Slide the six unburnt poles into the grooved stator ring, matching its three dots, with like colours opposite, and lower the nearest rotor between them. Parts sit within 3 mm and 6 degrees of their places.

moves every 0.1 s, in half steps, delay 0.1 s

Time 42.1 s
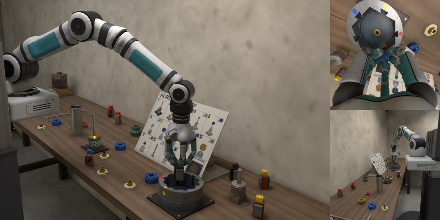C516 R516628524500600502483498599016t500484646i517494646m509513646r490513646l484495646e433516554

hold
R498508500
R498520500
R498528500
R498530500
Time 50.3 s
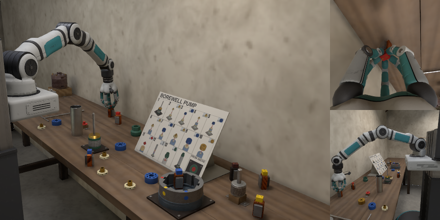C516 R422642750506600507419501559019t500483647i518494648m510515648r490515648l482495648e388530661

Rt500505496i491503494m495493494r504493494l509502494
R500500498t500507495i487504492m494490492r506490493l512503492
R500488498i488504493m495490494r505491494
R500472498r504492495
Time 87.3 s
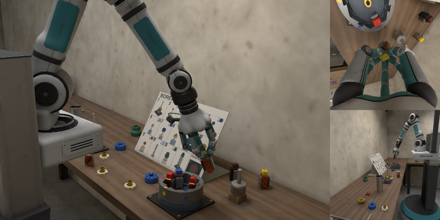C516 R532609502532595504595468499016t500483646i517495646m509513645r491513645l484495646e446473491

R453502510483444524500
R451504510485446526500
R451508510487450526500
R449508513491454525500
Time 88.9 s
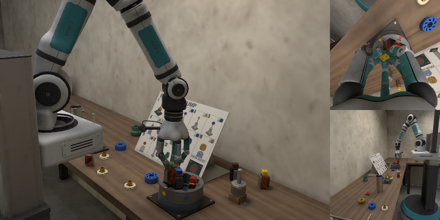C516 R509621507498600498577503564016t500483646i517495646m509513646r491513646l484495646e453476495

R500500500
hold
hold
R500502498
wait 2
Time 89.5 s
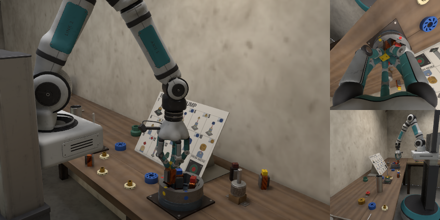C516 R509621507498600498577503564016t500483645i517495646m509513646r491513646l484495646e453476495

R500500500
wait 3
R504504499504500498500
R510510499505500495500
R508514497
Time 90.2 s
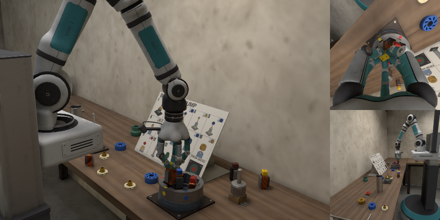C516 R510622507500600500577500564016t500483645i517495646m509513646r491513646l484495646e454476495

R502514498
R500516498
R500516500
R500516500
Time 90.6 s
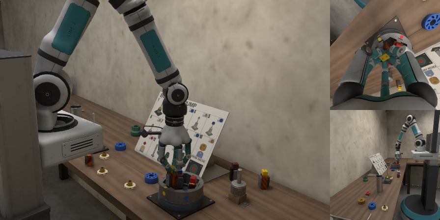C516 R510626507500600501577500564016t500483645i517495646m509513646r491513646l484495646e457477495

R498514500
R498510500
hold
R500500498
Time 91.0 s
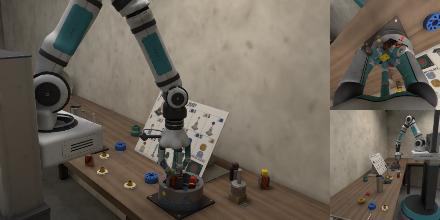C516 R510628507500600501577500564016t500483645i517495646m509513646r491513646l484495646e459478496

Rt500508496m500492496r499493497l513502493
R500502500
R500510500
R500518500
R500528498
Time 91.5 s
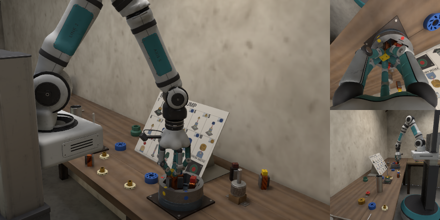C516 R510629507500600501577500564016t500483646i517495646m509513646r491513645l484495646e460479496

R500532500
R500528500
R500520500
R498512498
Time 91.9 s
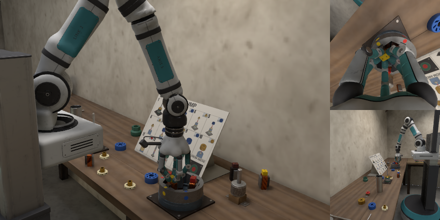C516 R510635507500600501577500564016t500483646i517495646m509513646r491513645l484494646e466482497

hold
hold
Rt500504498i493501497m500496499r500497499l507501497
R500500500t500500499i499500500m500499500r500500501l501500500
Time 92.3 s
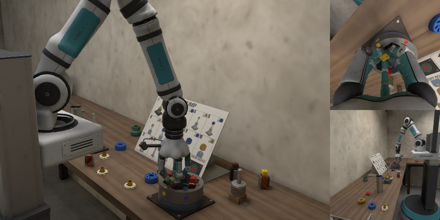C516 R510635507500600501577500564016t500483646i517495646m509513646r491513645l484495646e466482497

Rt500499500i501500500m501500500r499500500l499500500
Rm501500500r499500500
Rt500499500i501500499m501501499r499501499l499500499
Rr499501499l499499499
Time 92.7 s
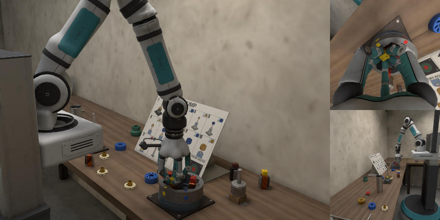C516 R510635507500600501577500564019t500481646i519494646m510514646r490514646l482494646e466482497

Rt500497500i503499500m503503500r497503500l497498500
R500496500t500498500i502499500m502502500r498501500l498499500
R502478500t500496500i504498500m503504500r497504500l496499500
R506464503502500498500m503504500r497504500l497499500
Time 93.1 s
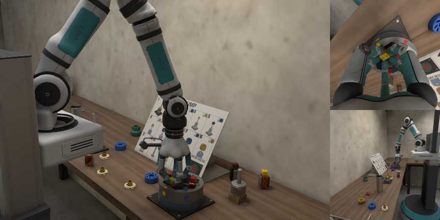C516 R511633507500600501577500564026t500478646i521493646m512517645r488516645l479493646e464481497

R519462508501502496500t500497501m502503501r498504501
R534468514503506492500r498502501l498500501
R555472521504510481500i501500501m501501501r499501501
R572476525507514473500
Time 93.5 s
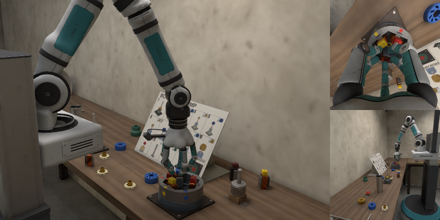C516 R516626509505600502579495561033t500475647i523492646m514520646r486520646l477492646e460479496

R586476529511520464500
R599476530515524462500
R611476530518528465500
R619482531517530474500
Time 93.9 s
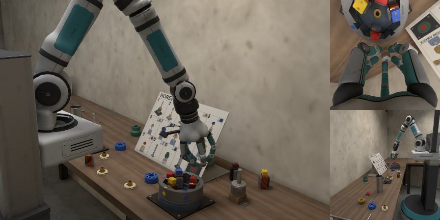C516 R539620516533594508583467544034t500475647i524492647m515520647r485520647l476492647e461479497

R625486530518532482500
R625494530517530490500
R625504532512530502500
R618514535510528515500
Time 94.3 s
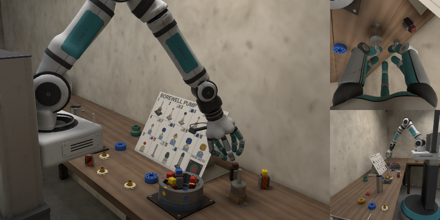C516 R566618523541591510588458521034t500475647i524492647m515520647r485520647l476492647e473488501

R597520536505524526500
R579524532500520530500
R567524532498518531500
R556522529498514529500
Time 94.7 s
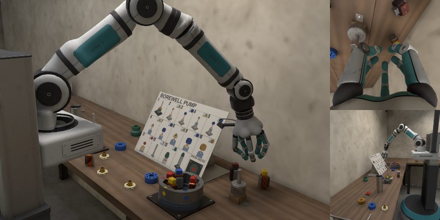C516 R584623530522597505597477505034t500475647i524492647m515520647r485520647l476492647e489505506

R548522528497512525500
R544522527495510523500
R540524525496508519500
R536524526498506514500
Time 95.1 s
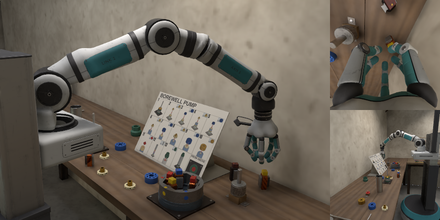C516 R593628536505600501600495498034t500475647i524492647m515520647r485520647l476492647e500526510

R527522521497504508500
R518522516499504504500
R511514509500502502500
hold
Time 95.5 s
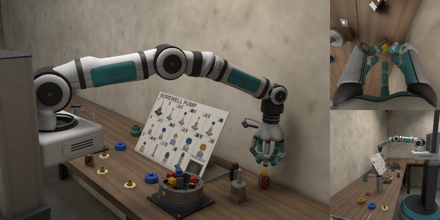C516 R598633539499600500600501495034t500475647i524492647m515520647r485520647l476492647e504542512

hold
hold
hold
R498520496500498498500
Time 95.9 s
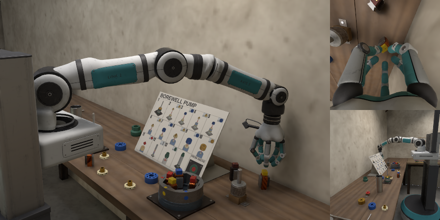C516 R598633539499600500600501495034t500475647i524492647m515520647r485520647l476492647e504542512

R497540494500496498500t500502500i498501500m499499500r501499500l502500500
R496550497500496500500t500506500i494502500m497496500r503496500l505501500
R498542498m495493500r505493500
R498526498t500506500i494502500m497496500r503496500l505502500
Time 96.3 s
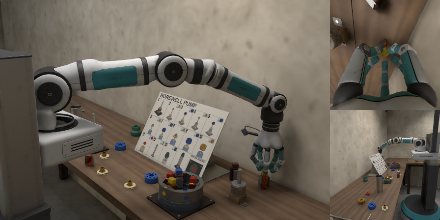C516 R597641539500600500600500497025t500480647i520494647m512517647r488517647l479493647e505547512

Rt500505500i494502500m497496500r503496500l505502500
Rt500501500i499500500m498497500r503497500l505502500
Rt500503498i495501497m497496498r503496498l504501498
Rt500507496i490503494m495493495r505493495l508502495
